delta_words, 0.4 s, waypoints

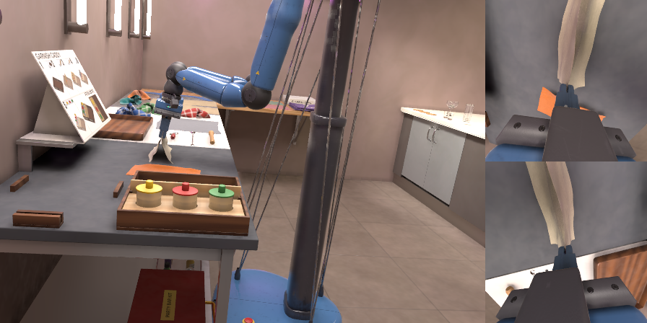R -284 333 1697, -17 99 -2, -98 -17 -13, 2. L -260 332 1509, -16 99 -2, 98 17 13, 2. Base. Camera 1286, 3 26 97, 99 -10 0

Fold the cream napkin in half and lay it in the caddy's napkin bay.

R left 7 up 53 near 1 tipnear 1 ccw 5 tipleft 6 open 1 L right 10 up 53 away 2 tipnear 1 ccw 5 tipleft 6 open 1 B500500500
